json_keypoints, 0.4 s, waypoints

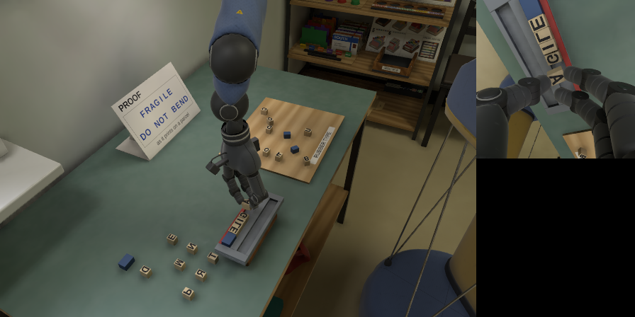R 699 -33 109, -11 8 -99, 45 -89 -12, 9, tips 0 -17 176, 15 19 178, -15 9 175. Camera 783 595 797, -7 -75 -66, -99 14 -4
{"arm": {"points": [712.3, -42.4, 227.8, 692.3, -19.8, 110.8, 705.3, -45.4, 107.2], "thumb": [0.0, -17.3, 175.7], "index": [15.2, 19.1, 178.4], "middle": [-15.2, 9.0, 175.0]}}

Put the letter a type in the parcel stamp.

{"arm": {"points": [712.4, -43.1, 210.5, 694.6, -23.1, 93.1, 703.3, -40.9, 90.4], "thumb": [0.0, -9.3, 172.3], "index": [15.2, 6.3, 173.9], "middle": [-15.2, 9.1, 175.1]}}
